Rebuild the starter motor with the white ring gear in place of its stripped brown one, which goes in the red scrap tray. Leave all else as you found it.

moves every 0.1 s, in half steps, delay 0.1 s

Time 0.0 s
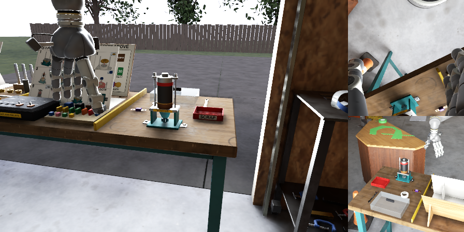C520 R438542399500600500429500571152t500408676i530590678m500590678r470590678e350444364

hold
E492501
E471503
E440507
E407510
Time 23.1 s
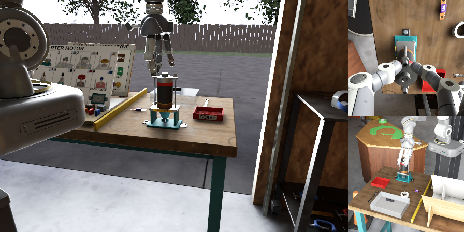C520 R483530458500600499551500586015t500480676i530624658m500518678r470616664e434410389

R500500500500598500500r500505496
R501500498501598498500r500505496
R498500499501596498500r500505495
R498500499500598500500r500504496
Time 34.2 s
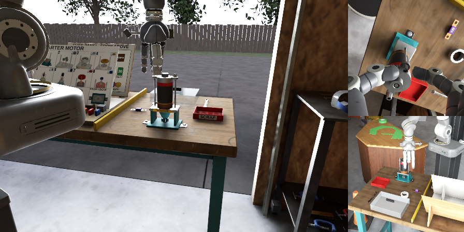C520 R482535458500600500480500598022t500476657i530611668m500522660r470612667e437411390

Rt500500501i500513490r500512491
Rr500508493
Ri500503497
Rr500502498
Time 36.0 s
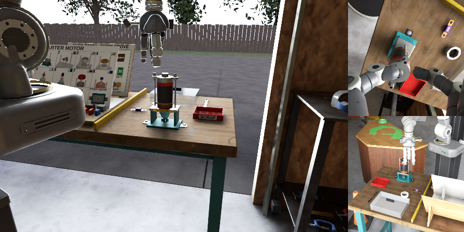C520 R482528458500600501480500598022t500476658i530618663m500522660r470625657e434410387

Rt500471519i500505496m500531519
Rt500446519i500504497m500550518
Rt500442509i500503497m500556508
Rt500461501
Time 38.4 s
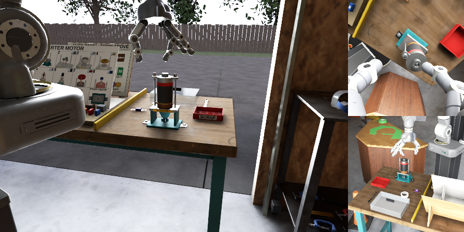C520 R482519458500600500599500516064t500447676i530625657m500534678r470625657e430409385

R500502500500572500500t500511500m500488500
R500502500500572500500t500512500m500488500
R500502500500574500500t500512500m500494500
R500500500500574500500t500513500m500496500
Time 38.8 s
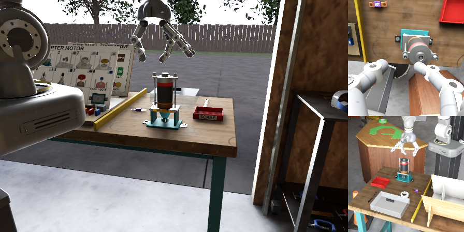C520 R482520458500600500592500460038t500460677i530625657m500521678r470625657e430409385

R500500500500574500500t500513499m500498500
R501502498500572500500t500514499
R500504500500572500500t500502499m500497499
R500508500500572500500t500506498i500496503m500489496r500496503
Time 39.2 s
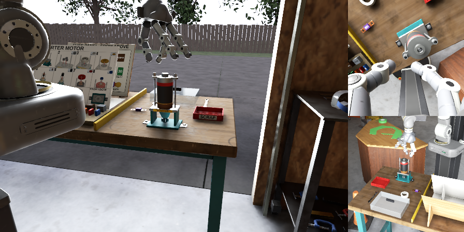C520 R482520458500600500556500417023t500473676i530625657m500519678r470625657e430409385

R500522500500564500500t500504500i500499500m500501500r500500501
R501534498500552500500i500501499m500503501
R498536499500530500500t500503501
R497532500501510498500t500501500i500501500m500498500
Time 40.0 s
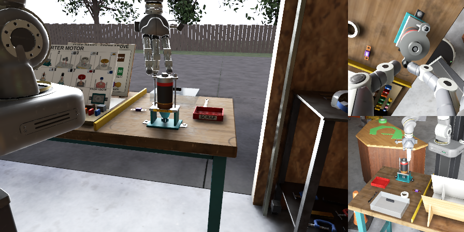C520 R482531458500600500520500402012t500479675i530623659m500514676r470623658e433410389

Ri500501499m500503501
hold
Rt500505500m500495500
hold
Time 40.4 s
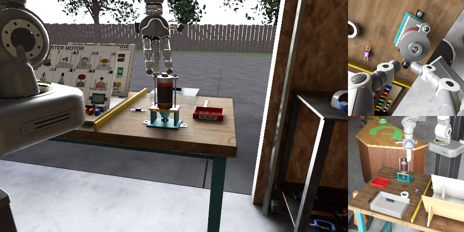C520 R482531458500600500520500402013t500481676i530624657m500517678r470624657e433410390

Rt500505500m500495500
Rt500501500m500497499
Rt500504498i500497503m500493497r500497503
Rt500507497i500493506m500488495r500494505
R500500500500490500500t500508497i500493506m500486494r500493506
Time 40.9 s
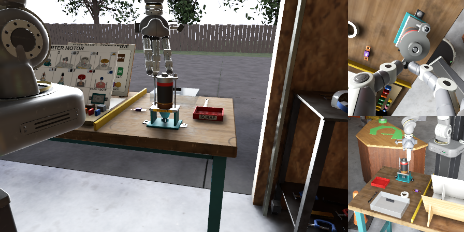C520 R482531458500600500520500402006t500484675i530623658m500513678r470623658e433410390

R502500501500454500500t500508497i500492506r500492506
R502500501500418500500i500492506r500492506
R502500501500404500500i500492506r500492506
R502500501500402500500i500492505m500487495r500492505
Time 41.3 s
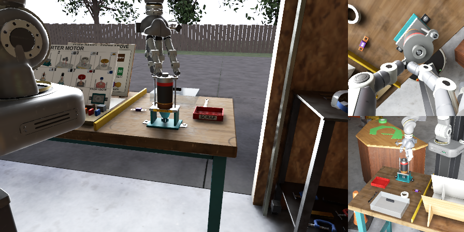C520 R483531458500600500566500425004t500485675i530612667m500512677r470613666e433410389

R502500501500402500500i500492505r500492505
R502500501500402500500i500492505r500492505
R500500500500402500500i500492505m500488495r500492505
R500500500500402500500i500494503m500489495r500492504
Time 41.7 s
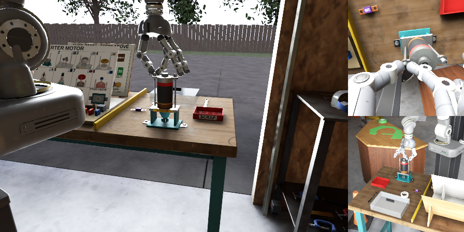C520 R482531458500600500598500482003t500485675i530604672m500511677r470604672e434410389

R502500501500402500500
R502502501500402500500t500507498m500490496r500496502e512500494
R502502501500402500500t500506498i500497501m500491497r500497501
R503500500500402500500t500505499i500498501m500494498r500499500
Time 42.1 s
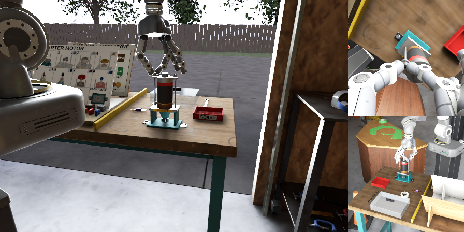C520 R482531458500600500578500562003t500484675i530598675m500511677r470597675e436410388

R502502501500402500500t500505498i500500499r500502499
R503502500500402500500
R503502500500402500500i500501499r500502499
R503502500500402500500i500499501m500495498r500499501
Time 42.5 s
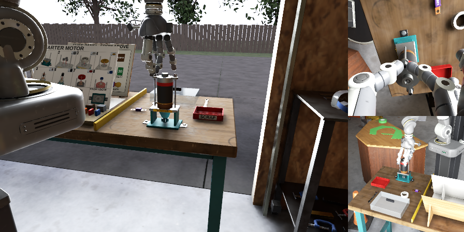C520 R482531458500600500514500599004t500484676i530598674m500511677r470598675e436410387

R502502501500402500500r500498501
R503502500500404500500i500497502r500497501
R503502500500402500500
R502502501500402500500
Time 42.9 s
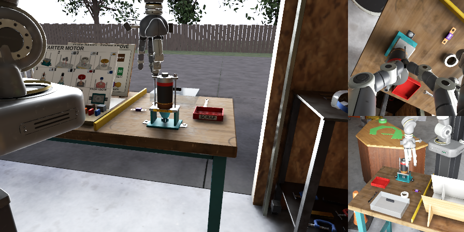C520 R482531458500600500450500587004t500484675i530596676m500511677r470596676e437410387

R502502501500402500500
R502502501500402500500t500505498i500501499m500493497r500501500
R502502501501402498500i500502499r500502500
R503502500500408500500t500504499m500494498
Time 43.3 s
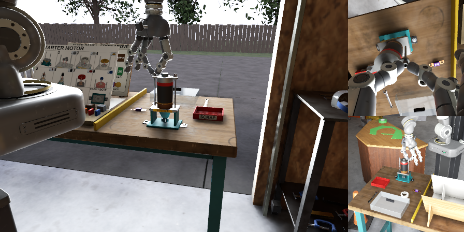C520 R482530458500600500402500519004t500485675i530596676m500512677r470596676e438410386

R500500500500440500500t500501500i500500501m500497499r500499500
R502498501500484500500t500499500i500498501m500501500
R502498501500536500500t500497500i500498501m500501500
R500500500500578500500t500496500m500502500
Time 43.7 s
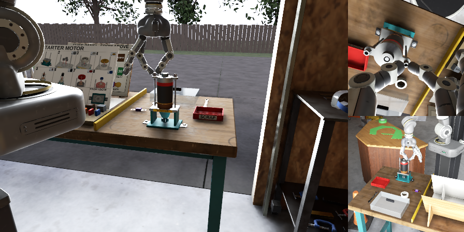C520 R482530458500600500400500498006t500485675i530595676m500514678r470595676e438410386

R500500500500596500500t500496500m500503499
R500500500500598500500
R500500500500598500500
R500500500500598500500t500497501
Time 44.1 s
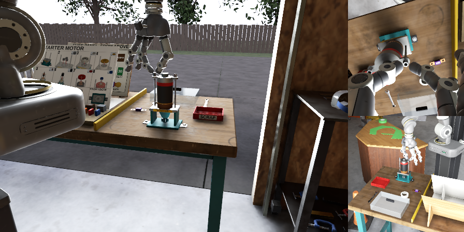C520 R482530458500600500430500571012t500482675i530595677m500517677r470595676e437410387

R500500500500598500500i500514493m500502501r500513493
R502500501500598500500t500498501i500520488r500520489
R502500501500598500500i500520487r500520488
R501500498500598500500i500516488r500516489
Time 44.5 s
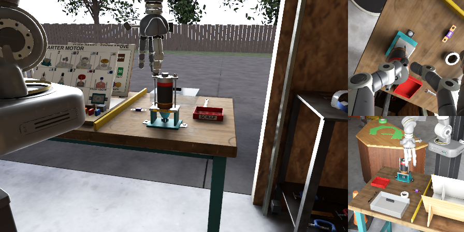C520 R482530458500600500489500599015t500480675i530610669m500518678r470610668e436410387

R500500497500598500500i500511491r500510492
R500500500500598500500i500507494r500507494
R500500500500598500500i500504497
R500500500500598500500
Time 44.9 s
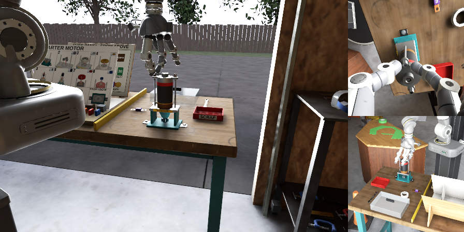C520 R483530458500600500560500580015t500480676i530623658m500518678r470623658e435410388

R501500498500598500500
R501500498500598500500
R500500500500596500500
R498500499501596498500
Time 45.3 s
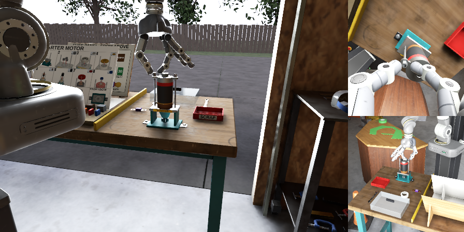C520 R483530458500600500600500507015t500480676i530625657m500518678r470624657e434410389

R500500497501598498500
R500500497500598500500m500503501
R501500498500598500500
R502502501500598500500m500503501
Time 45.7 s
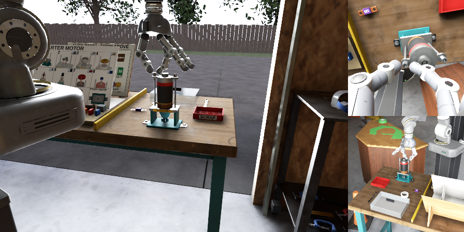C520 R483530458500600500583500444015t500480676i530625657m500518678r470624657e433410389

R499500502500598500500m500501500
R500500500500598500500
R498500499500598500500t500501500m500499500
R498502499500596500500t500504500m500495500
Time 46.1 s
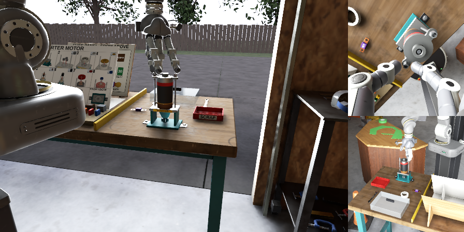C520 R482530458500600500512500401016t500480676i530625657m500519678r470624657e433410390

R499502502500594500500
R499504502500582500500t500504500m500495500
R500502500500546500500m500496499
Rt500504498i500497502m500492496r500496504
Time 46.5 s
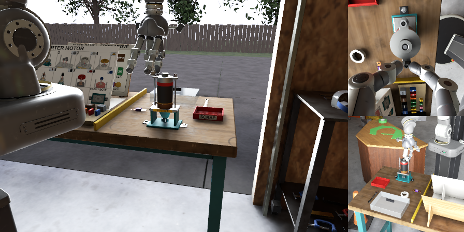C520 R482531458499600500458500409009t500483676i530625657m500515678r470624657e432410390

Rt500507497i500493506m500487494r500493506
Rt500508496i500493506m500487494r500493506
R502500501501486498500i500492506m500487495r500492506
R502500501501450498500i500492506r500492506
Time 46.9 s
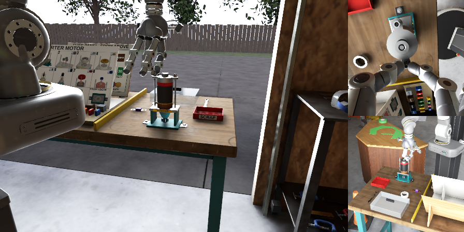C520 R482531458500600500458500409005t500485674i530618663m500513677r470618663e432410390

R502500501500416500500t500506498i500492506r500492506e509500495
R502500501500402500500i500492505r500492505
R503500500500402500500i500492505r500492505
R502500501500402500500i500495503r500494504
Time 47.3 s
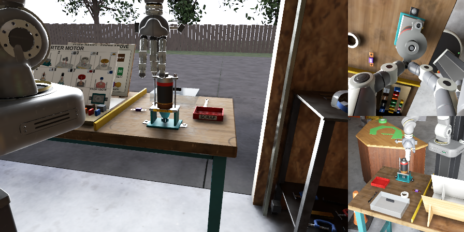C520 R482531458500600500528500404004t500486675i530606671m500513677r470607671e433410389

R502500501500402500500t500507498i500494503r500493504
R502500501500402500500r500496502
R502502501500402500500
R502502501500402500500i500496502r500498501
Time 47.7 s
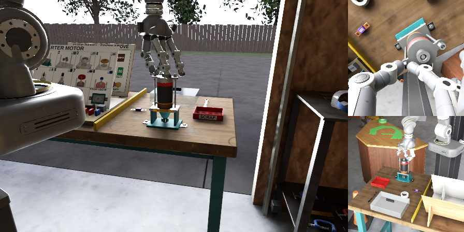C520 R482531458500600500582500442004t500485675i530601674m500512677r470601674e434410389

R503502500500404500500t500508497i500496502r500497501
R503502500500402500500
R502502501500402500500
R502502501500402500500t500507497i500498501m500490496r500497501
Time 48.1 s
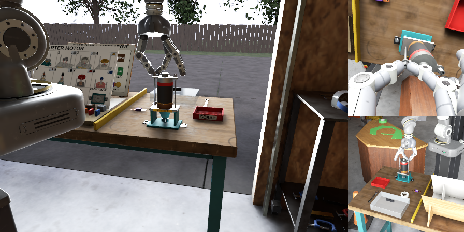C520 R482531458500600500599500514003t500485675i530597676m500512677r470598675e435410388

R503502500500402500500
R503502500500402500500t500505498i500499500m500495498r500499500
R503504500500402500500t500504499i500505497m500497499r500505498
R502504501500402500500i500509495r500509496
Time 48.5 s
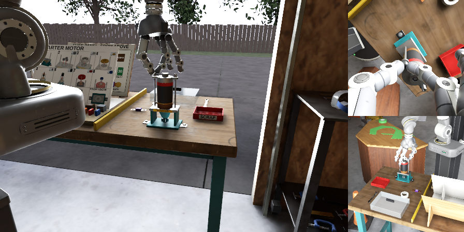C520 R482530458500600500562500578004t500484675i530596676m500511677r470596676e436410388

R502502501500402500500t500505498i500510495r500510495
R502504501500402500500i500508496r500507496
R502504501500402500500i500505497r500505497
R502502501500404500500i500503498
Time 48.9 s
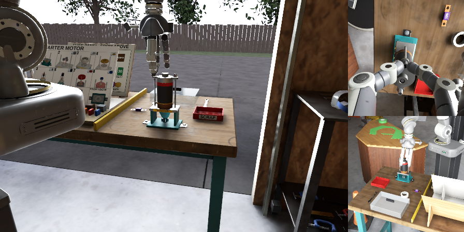C520 R482530458500600500482500598004t500484675i530607670m500512677r470607670e436410387

R502504501500402500500r500503498
R502504501500402500500i500502499
R502502501500402500500
R502502501500402500500i500501499
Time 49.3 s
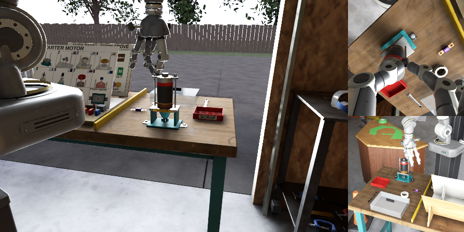C520 R482530458500600500419500559004t500485675i530610668m500513677r470609669e437410387

R500504500500402500500
R500504500500404500500
R501502498500428500500t500501499m500498499
R501500498500470500500t500499500m500499500
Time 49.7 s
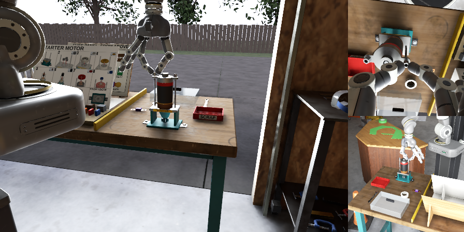C520 R482530458500600500400500500004t500486675i530610668m500513677r470610668e438410386

R500498500500520500500t500498500m500501500
R500498500500568500500t500496501m500502500
R500500500500594500500t500496500m500503499
R500500500500598500500
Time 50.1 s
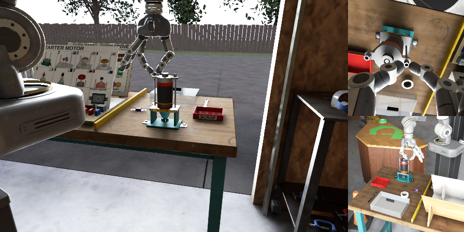C520 R482530458500600500403500526009t500483675i530610668m500515678r470610668e437410386

R500500500500598500500i500501500m500502500r500501499
R500500500500598500500
R500500500500598500500t500498501i500505497r500505496
R502500501500598500500i500508494m500501501r500510493
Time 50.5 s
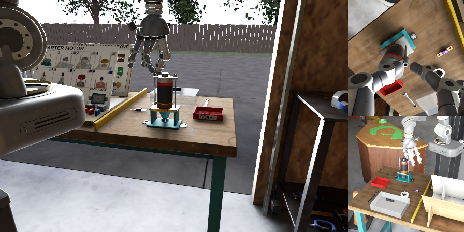C520 R482530458500600500448500585013t500481675i530611667m500517677r470610668e436410387

R502500501500598500500t500498501i500510492r500510493
R500500500500598500500i500509493r500508494e504500498
R500500497500598500500i500506495r500505496
R502500497500598500500r500504497
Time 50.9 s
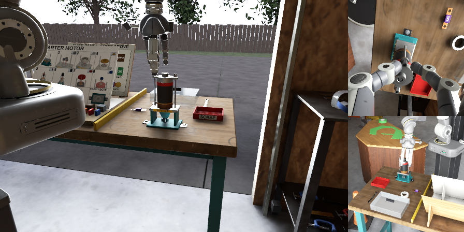C520 R483530458500600500521500598016t500480675i530622659m500519678r470621660e436410387

R500500500502598501500
R499500502500598500500i500501499r500501499
R500500500500596500500
R500500500500598500500
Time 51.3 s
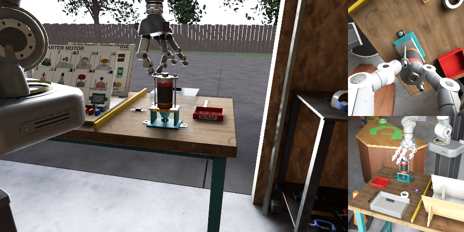C520 R483530458500600500583500556016t500479676i530624657m500519678r470624657e435410388

R500500497500598500500
R500500497500598500500
R500500500500598500500m500501500
R501502498500598500500
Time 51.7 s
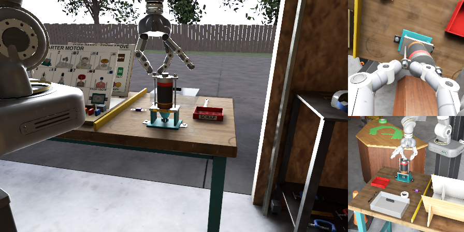C520 R482530458500600500599500484014t500479676i530625657m500517678r470624657e434410388

R501502498500598500500
R501500498500598500500m500504501
R499500502500596500500
R499500502500598500500m500501500
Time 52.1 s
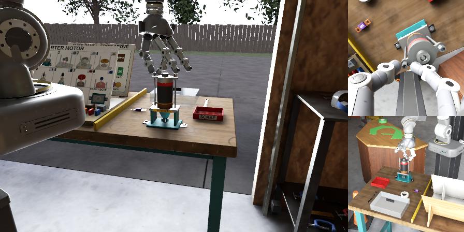C520 R483530458499600500561500420016t500479676i530625657m500519678r470624657e434410389

R498500499498598499500
R498500499498596499500t500504500m500495500
R500502500500594500500
R500504500501590498500t500504500m500495500
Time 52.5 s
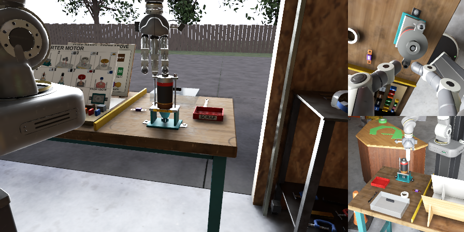C520 R482530458500600500490500401014t500481676i530625657m500518678r470624657e433410390

R500504500500558500500t500501500m500498499
R499502502500520500500t500503499i500497502m500494498r500498502
Rt500506497i500493506m500489495r500493506
Rt500508496i500493506m500486494
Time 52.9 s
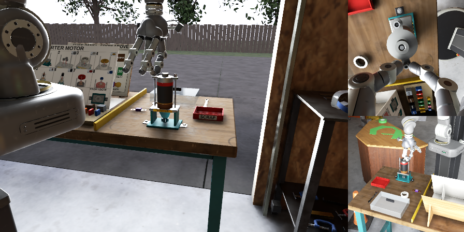C520 R482531458500600500456500410008t500484675i530623659m500515678r470624658e433410390

R500498500500494500500t500507497i500492506r500492506
R502498501500462500500i500492506m500487495r500492506
R502498501500422500500i500492506r500492506
R502498501500404500500i500492505r500492505
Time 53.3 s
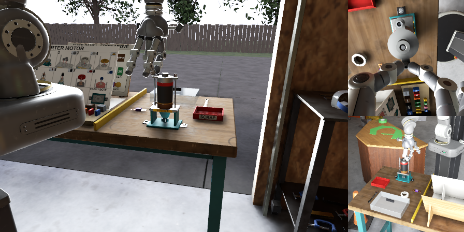C520 R482531458500600500476500403005t500485674i530613666m500513677r470614666e433410390

R502500501500402500500i500492505r500492505
R502500501500402500500i500492505r500492505
R500500500500402500500i500492505r500492505
R502500501500402500500r500493504
